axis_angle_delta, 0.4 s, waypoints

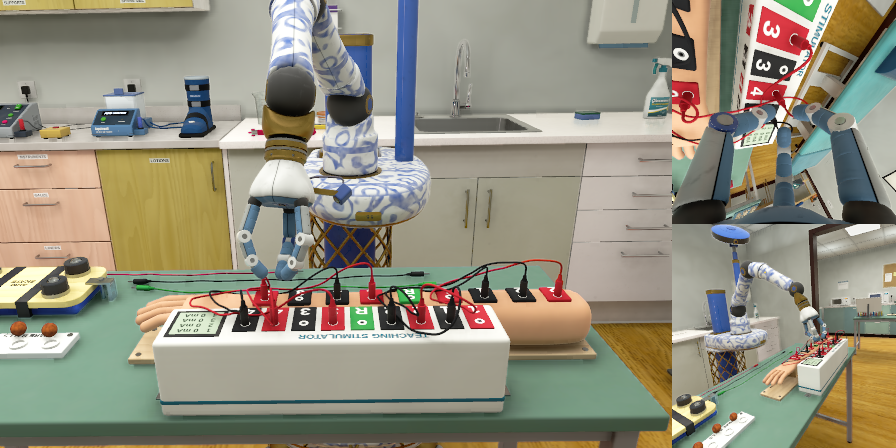R 702 -114 996, 44 -8 -90, 88 -18 44, 24, tips 0 -20 147, 17 10 147, -17 10 147. Base. Camera 1356 -24 1297, -94 -1 -34, -1 100 -2

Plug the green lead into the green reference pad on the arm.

position: -7.6 4.2 1.8; rotation: 0.24 0.65 -0.72 22.1; gripper: 2.4; thumb: 0.0 0.0 0.0; index: 0.0 0.1 0.0; middle: 0.0 -0.1 0.0
base: 0.0 0.0 0.0
